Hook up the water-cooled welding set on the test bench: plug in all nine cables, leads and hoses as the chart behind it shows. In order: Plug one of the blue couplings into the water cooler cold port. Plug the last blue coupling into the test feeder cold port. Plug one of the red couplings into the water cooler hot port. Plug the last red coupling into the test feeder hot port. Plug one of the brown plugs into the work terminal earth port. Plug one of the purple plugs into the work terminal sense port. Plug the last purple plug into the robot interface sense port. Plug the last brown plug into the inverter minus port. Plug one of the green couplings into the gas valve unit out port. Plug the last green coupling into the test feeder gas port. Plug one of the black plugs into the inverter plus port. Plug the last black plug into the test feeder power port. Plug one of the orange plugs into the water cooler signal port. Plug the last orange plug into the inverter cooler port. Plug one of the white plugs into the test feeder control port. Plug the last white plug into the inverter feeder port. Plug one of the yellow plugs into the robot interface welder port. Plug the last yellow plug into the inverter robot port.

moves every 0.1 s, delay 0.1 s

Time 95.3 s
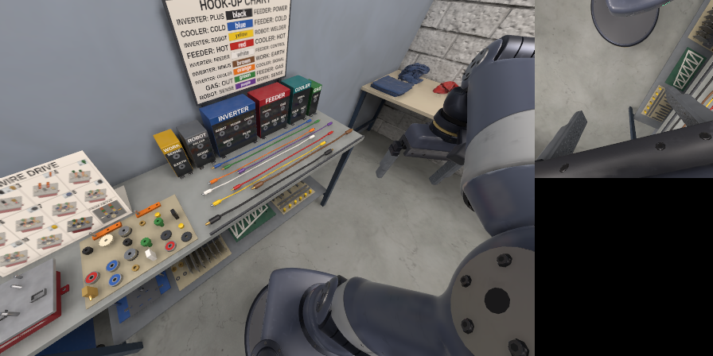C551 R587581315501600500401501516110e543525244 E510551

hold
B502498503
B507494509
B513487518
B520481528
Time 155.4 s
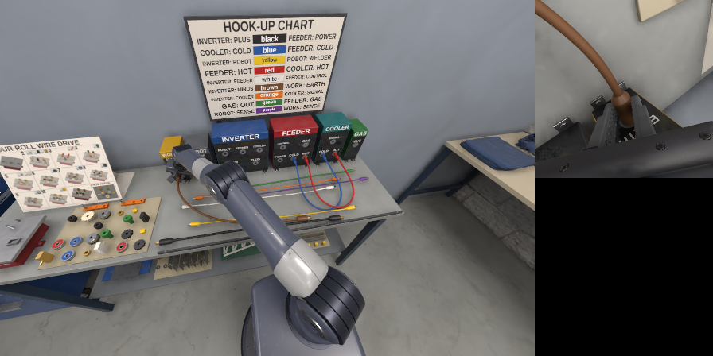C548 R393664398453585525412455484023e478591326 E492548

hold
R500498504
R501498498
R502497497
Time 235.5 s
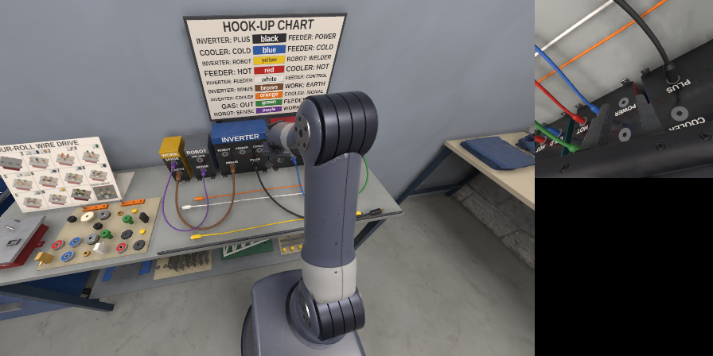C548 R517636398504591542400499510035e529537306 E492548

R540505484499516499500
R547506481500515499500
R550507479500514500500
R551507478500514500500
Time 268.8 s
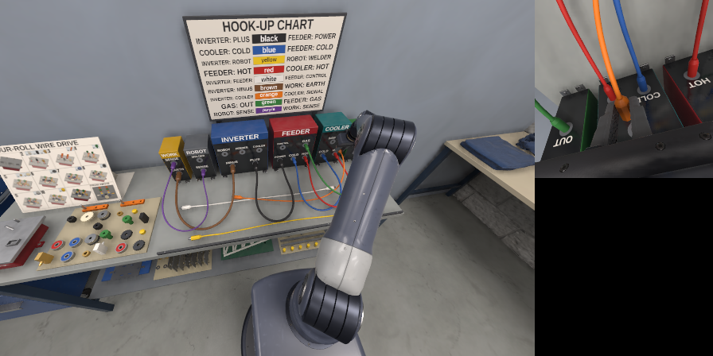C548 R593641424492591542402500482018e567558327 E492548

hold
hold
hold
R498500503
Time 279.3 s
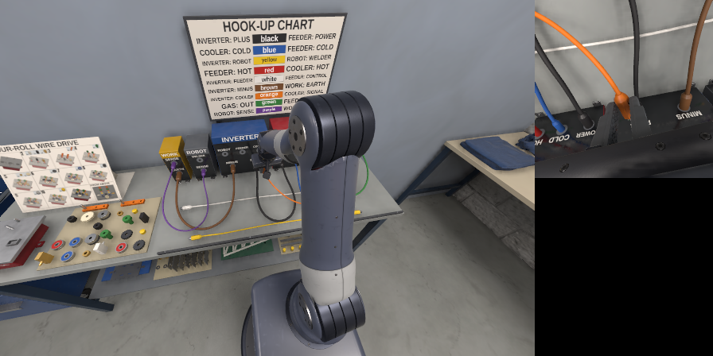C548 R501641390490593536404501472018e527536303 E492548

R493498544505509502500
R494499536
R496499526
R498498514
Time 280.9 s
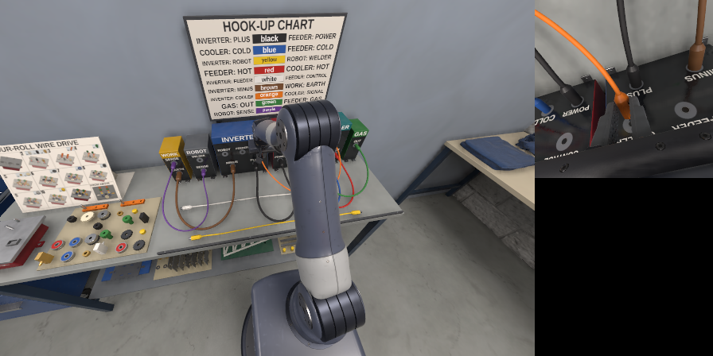C548 R497641411493591541402500482018e523545317 E492548

R501499510491500499500
R500499509
R499498508500500500500
R499499508
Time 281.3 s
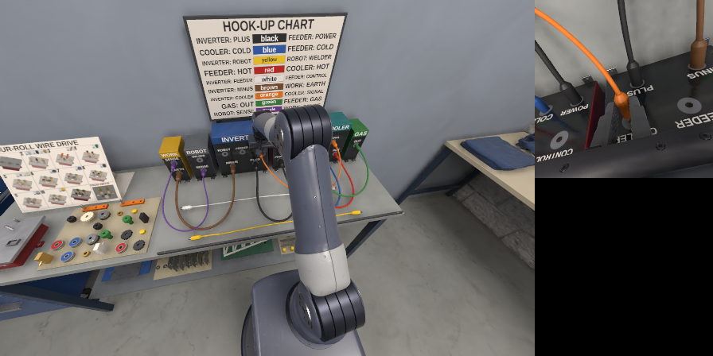C548 R497641415494595531402500482018e522550323 E492548

R499499510
R499498511502500500500
R499498513
R499498514
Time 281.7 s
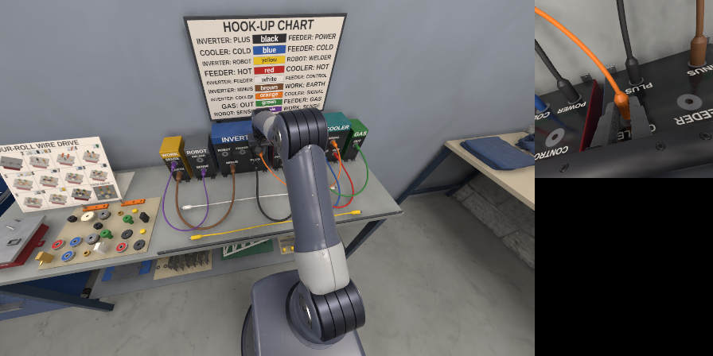C548 R496641417495596529402500482018e521553326 E492548

hold
R500499510
hold
hold
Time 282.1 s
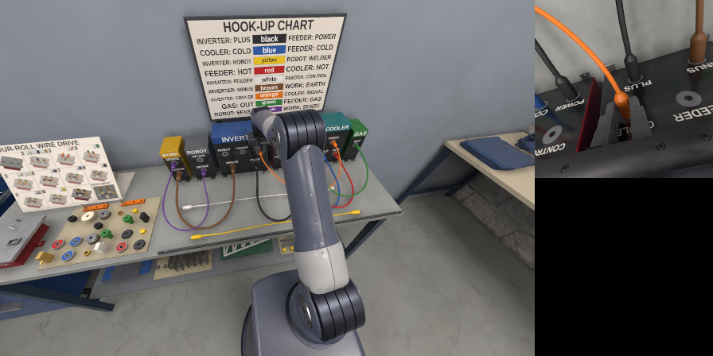C548 R496640419495596528402500482017e521554327 E492548

R500499503
R500499498
R500499497
hold
hold
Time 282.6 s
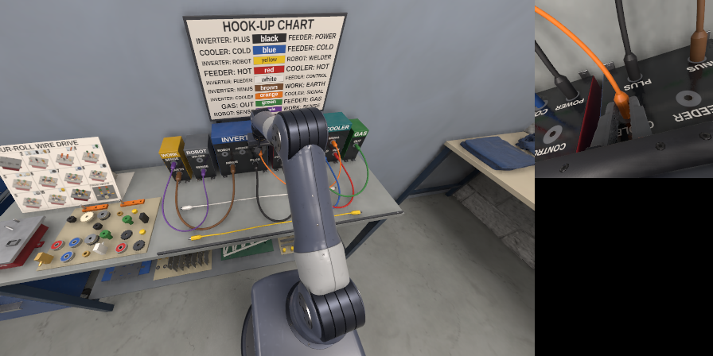C548 R496640418495595532402500482017e521552325 E492548

R501499498500500501510
R501499498500500501509
hold
hold
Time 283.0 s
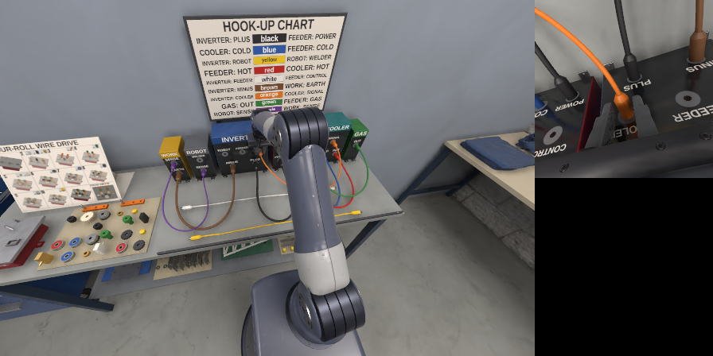C548 R496640417494595532402500482026e521552324 E492548

R504490492500500500503
R511474478
R517471473500504500500
R519485480500512499500
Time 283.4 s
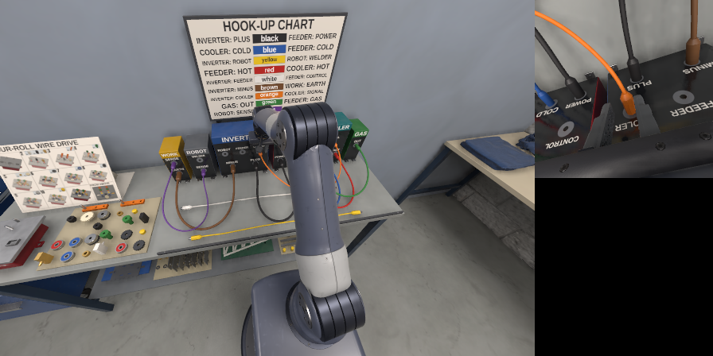C548 R499633412494595532402500483029e523547320 E492548

R523499485500518499500
R530506484501519499500
R537507482501519499500
R540506481500519499500
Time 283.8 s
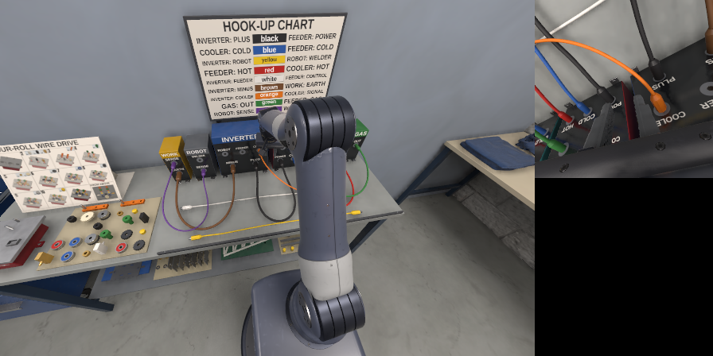C548 R510634405504594533400501508029e526541313 E492548

R536505483500519499500
R527503487501518499500
R520502490501518498500
R519502490500519498500
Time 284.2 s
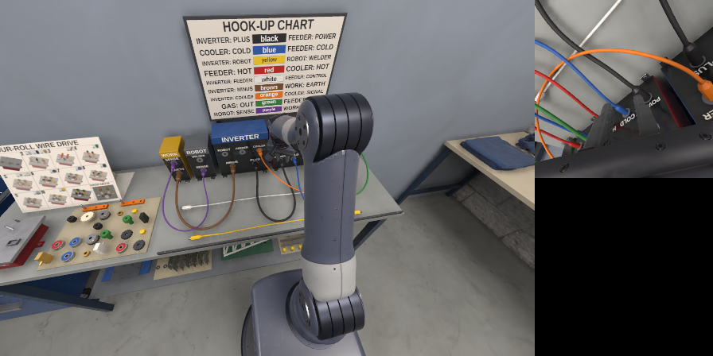C548 R524636399514594532407502536029e530539309 E492548

R522502489500519499500
R527502486501519499500
R529503485501519499500
R528503485500519499500
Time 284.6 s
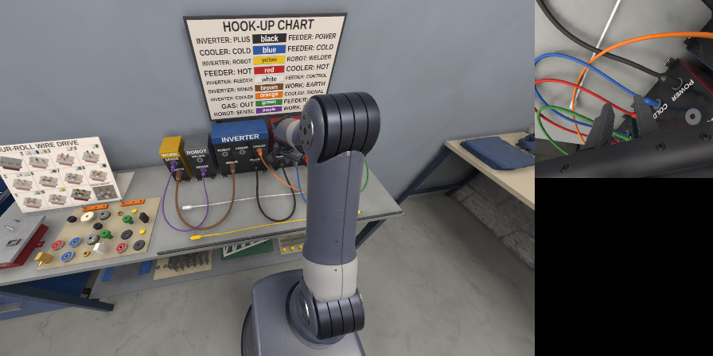C548 R534637394524593527421503561029e532538308 E492548

R529503485500519499500
R529503484501518499500
R529503484501518499500
R529503485500519499500
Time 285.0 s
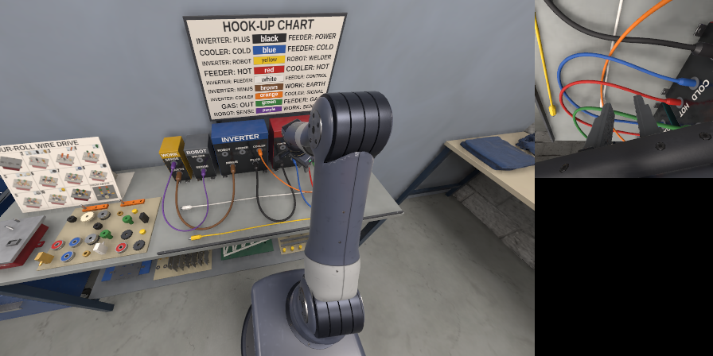C548 R546639387531593520441502581029e535537307 E492548

R529503485500519498500
R527503484500518498500
R525503485501518499500
R521503488501519499500
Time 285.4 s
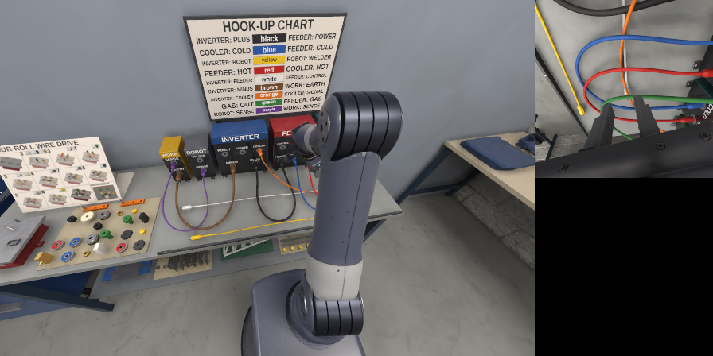C548 R559640381538592511466503594029e538537307 E492548

R517503490500519499500
R516503490500519499500
R520507488501519499500
R528514484501519499500
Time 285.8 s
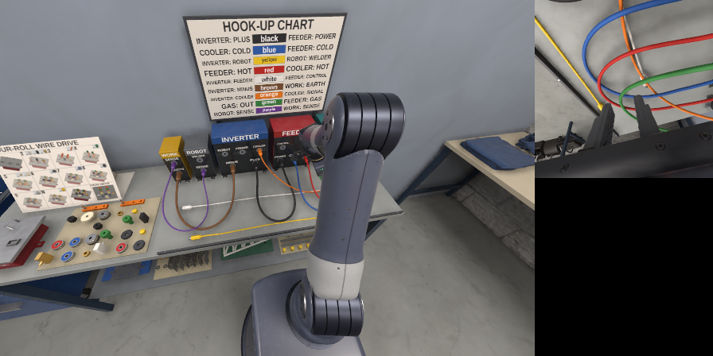C548 R566642376540592500495502600029e540538309 E492548

R530521483501519499500
R525525485501518499500
R519527488500518499500
R516526489500519499500
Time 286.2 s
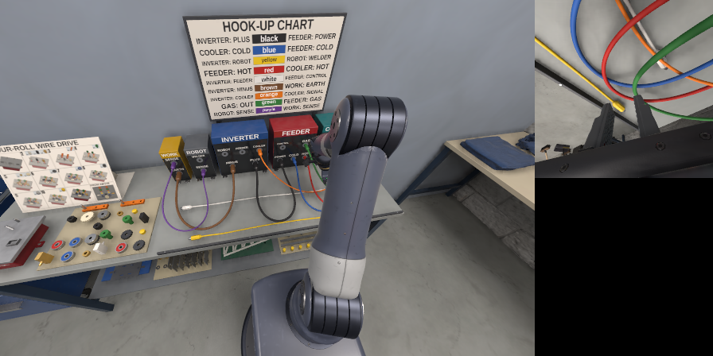C548 R578652370540591490523501597029e546541313 E492548

R511520492500515499500
R505509496
hold
hold
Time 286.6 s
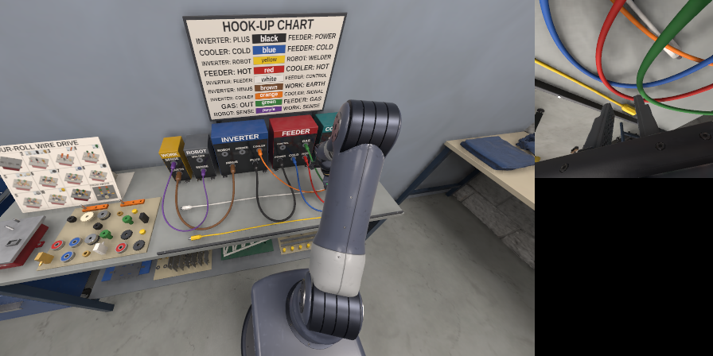C548 R582659368538591483539501592029e549546319 E492548

hold
R502476498
R505454495501499500500
R512450488501493500500
R520461482500486500500
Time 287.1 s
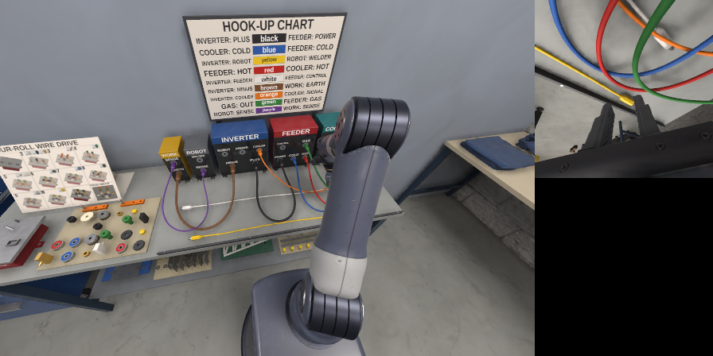C548 R583649367539591484539500592029e548541313 E492548

R525488479500483500500
R526516476500482500500
R525534477500482500500
R523541479500483499500
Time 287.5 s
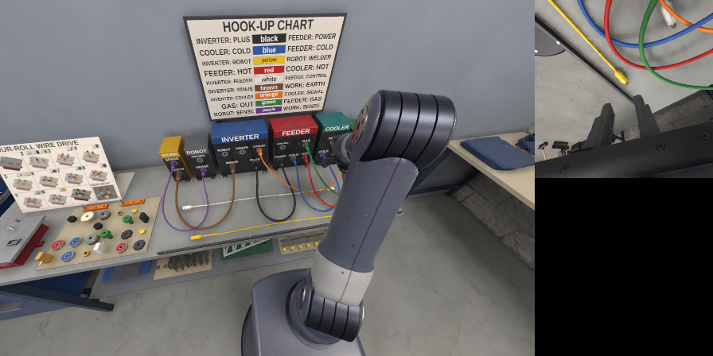C548 R592643358541591494516500599029e550535301 E492548

R522545480500484499500
R520544481500486500500
R511526488500491500500
R503508496
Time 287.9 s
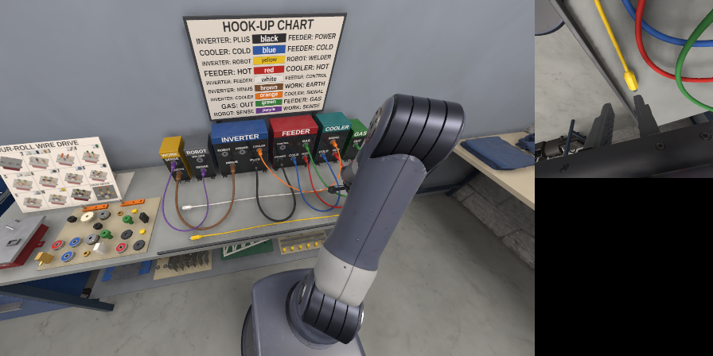C548 R602662350542591503492500600029e559538306 E492548

hold
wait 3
R500500500
hold
hold
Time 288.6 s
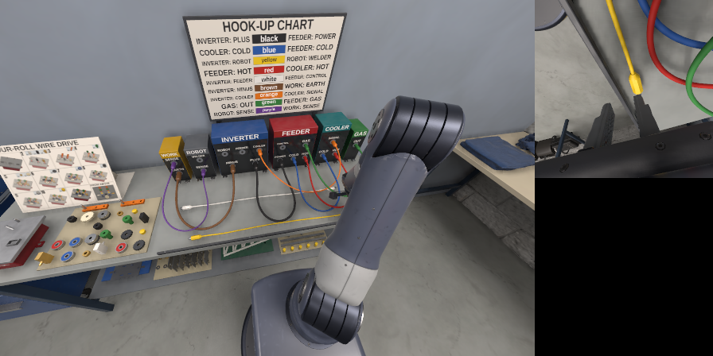C548 R603664349542591505489500599029e560539306 E492548

hold
R499477501
R498455503
R491449509500499500500
R484455518500498500500
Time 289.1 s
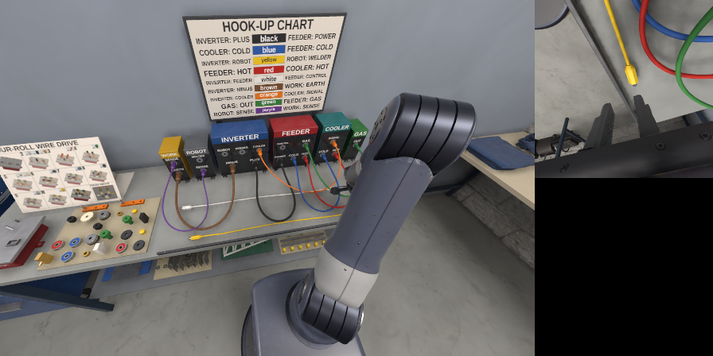C548 R603654350542591505489500599029e556535300 E492548

R477463528500497500500
R472473533500497501500
R468486537500497501500
R467498538500497500500
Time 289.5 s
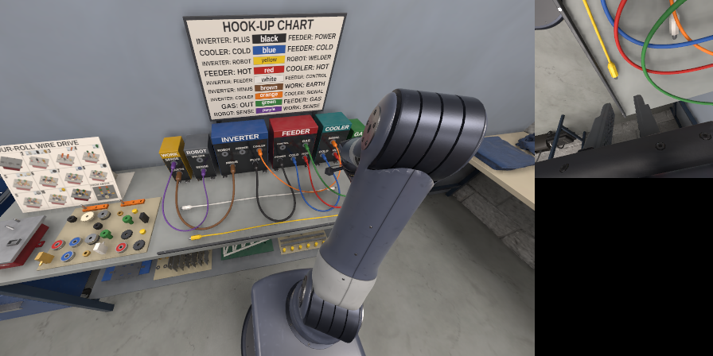C548 R593638361542591507485500599029e549532295 E492548

R466508539500497500500
R466513539500497500500
R468517538500497500500
R470519534500497500500
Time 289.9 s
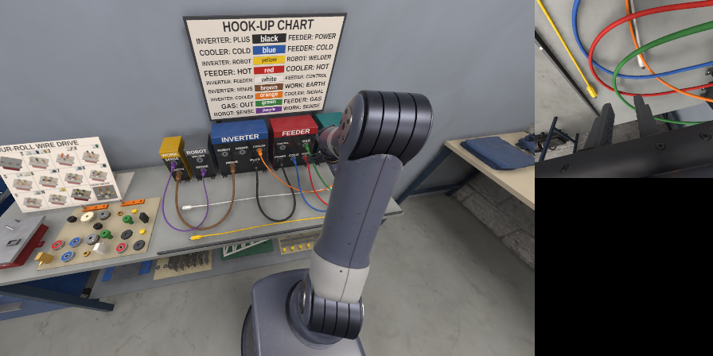C548 R578640378541591508481500598029e545537306 E492548

R482513521
hold
R501499499
hold
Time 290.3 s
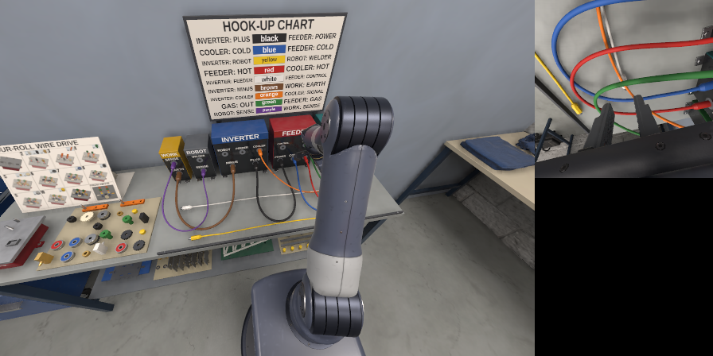C548 R570645387541591509478501598029e542542315 E492548

hold
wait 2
R501499498
hold
hold
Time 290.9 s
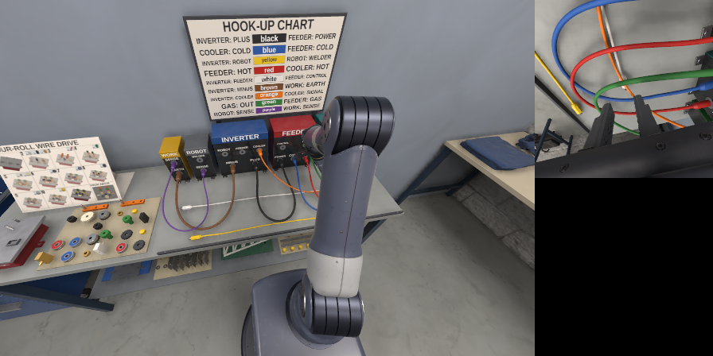C548 R570645387541591509478500598029e542542315 E492548

hold
R511506497500500500489
R523512495500501500479
R528514494500502500500
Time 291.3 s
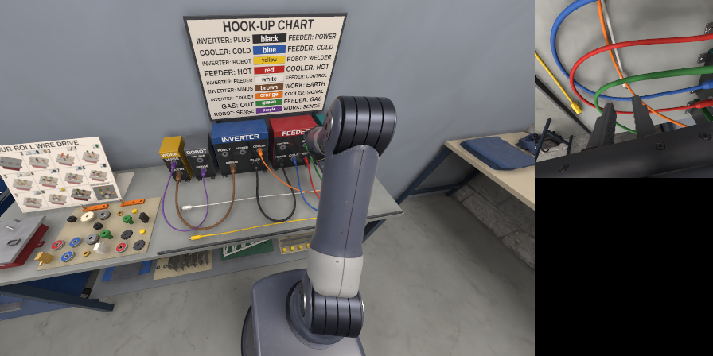C548 R573647387541591509478500598020e543542315 E492548

R526514495501502500485
R523517495
R519520495500501500500
R511524497500501500500
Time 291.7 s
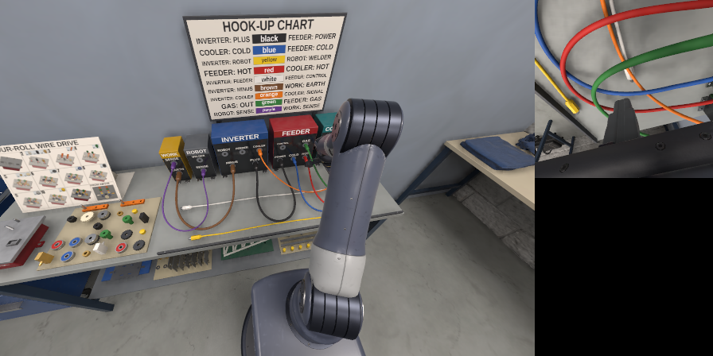C548 R584654385541591508481500598000e548544318 E492548

R505527498
R502528498
R501526499
R501521499
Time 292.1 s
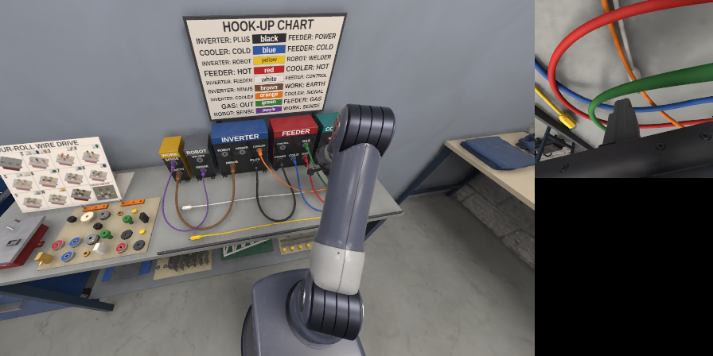C548 R586666384541591508481500598000e551550324 E492548

R502514500
R504507503
R506502507500500500514
R503500509
